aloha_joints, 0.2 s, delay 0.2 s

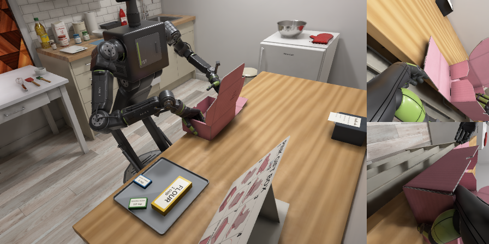R joints 29 37 -42 113 54 -66 -68, 464 -104 859, 61 -4 -79, -19 96 -20, 3, tips 17 31 124, 21 51 122, 6 47 126, -12 44 120, -27 49 109. L joints -38 48 7 110 136 -30 5, 334 256 866, 22 -98 -5, -90 -22 38, 88, tips 15 5 124, 21 -98 125, 4 -98 126, -13 -99 122, -27 -96 107. Torso joints 434. Base. Camera 1023 -828 1519, -56 62 -55, 78 63 -7
[-0.671, 0.838, 0.126, 1.915, 2.371, -0.531, 0.082, 0.92, 0.015, 0.005, 0.124, 0.021, -0.098, 0.125, 0.004, -0.098, 0.126, -0.013, -0.099, 0.122, -0.027, -0.096, 0.107, 0.513, 0.642, -0.727, 1.966, 0.937, -1.147, -1.194, 0.03, 0.017, 0.031, 0.124, 0.021, 0.051, 0.122, 0.006, 0.047, 0.126, -0.012, 0.044, 0.120, -0.027, 0.049, 0.109, 0.434, 0.000, 0.000, 0.000]

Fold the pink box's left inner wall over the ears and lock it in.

[-0.691, 0.883, 0.220, 2.081, 2.323, -0.508, -0.008, 0.92, 0.015, 0.005, 0.124, 0.021, -0.098, 0.126, 0.004, -0.098, 0.125, -0.013, -0.099, 0.122, -0.027, -0.099, 0.105, 0.488, 0.644, -0.736, 1.947, 0.927, -1.114, -1.219, 0.00, 0.019, 0.062, 0.110, 0.020, 0.042, 0.119, 0.005, 0.037, 0.120, -0.012, 0.044, 0.120, -0.027, 0.049, 0.109, 0.433, 0.000, 0.000, 0.000]
